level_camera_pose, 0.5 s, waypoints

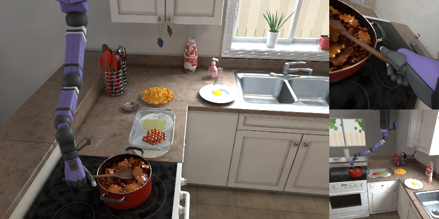R -359 941 820, 2 100 8, 38 7 -92, 0, tips 61 93 85, 19 31 72, 5 29 74, -8 26 69, -21 28 64. Base. Camera 1032, 0 55 83, 100 0 0
R410735455502600508538507408000t500500500i500500500m500500500r500500500l500500500 B500500500

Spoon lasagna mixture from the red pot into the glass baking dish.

Rt500500501i500500499l500500501
